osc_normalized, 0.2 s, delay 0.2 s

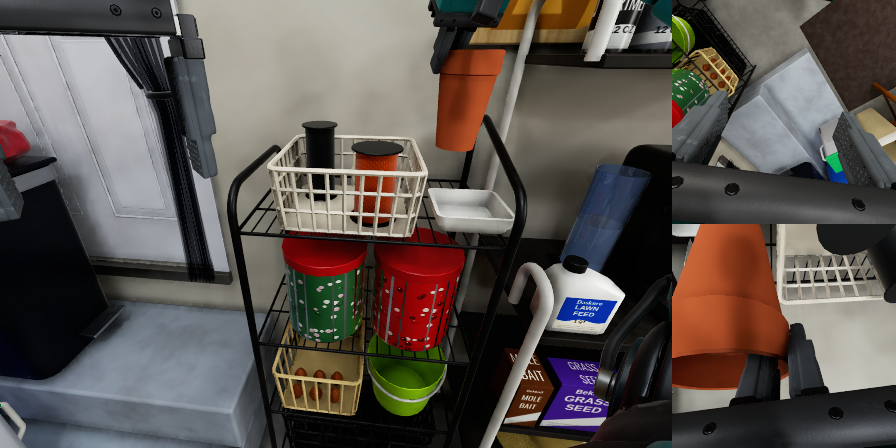R 463 -566 297, 48 -31 -82, 55 84 1, 14. L 341 -63 245, 0 0 -100, 0 100 0, 94. Camera 112 -57 308, 69 -54 -48, -62 -79 0

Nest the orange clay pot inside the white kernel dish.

[-0.021, -0.045, -0.241, 0.004, -0.008, -0.065, 0.99, 0.000, 0.000, 0.000, 0.000, 0.000, 0.000, -1.00]
